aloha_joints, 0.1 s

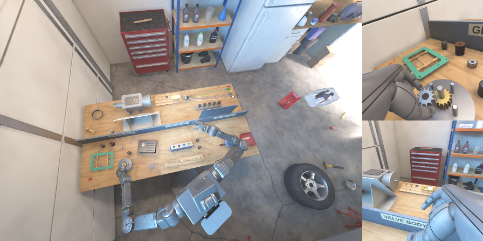R joints -5 69 19 135 58 -69 84, 461 -301 351, 33 53 -78, 85 -53 0, 30, tips 13 10 104, 12 69 105, 5 36 62, -8 34 55, -18 33 50. L joints 33 63 -51 91 29 -49 98, 572 413 115, 32 -27 -91, -65 -76 0, 15, tips 13 -19 104, 12 -57 105, 6 -38 53, -8 -36 47, -18 -35 43. Torso joints 849. Base. Camera 248 54 1447, 27 -25 -93, -61 -79 4
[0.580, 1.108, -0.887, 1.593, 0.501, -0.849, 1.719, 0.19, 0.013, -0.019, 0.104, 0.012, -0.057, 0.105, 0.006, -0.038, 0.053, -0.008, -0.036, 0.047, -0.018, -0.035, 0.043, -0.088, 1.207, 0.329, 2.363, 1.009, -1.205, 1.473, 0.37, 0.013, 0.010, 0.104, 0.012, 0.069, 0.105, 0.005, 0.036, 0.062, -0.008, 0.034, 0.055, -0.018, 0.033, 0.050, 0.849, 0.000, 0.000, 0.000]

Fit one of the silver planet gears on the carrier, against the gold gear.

[0.580, 1.105, -0.890, 1.570, 0.509, -0.826, 1.700, 0.01, 0.014, -0.034, 0.101, 0.015, -0.042, 0.100, 0.005, -0.038, 0.053, -0.008, -0.036, 0.047, -0.018, -0.035, 0.043, -0.089, 1.207, 0.330, 2.363, 1.009, -1.205, 1.473, 0.37, 0.012, 0.010, 0.104, 0.012, 0.068, 0.105, 0.005, 0.036, 0.063, -0.008, 0.034, 0.055, -0.018, 0.033, 0.050, 0.849, 0.000, 0.000, 0.000]
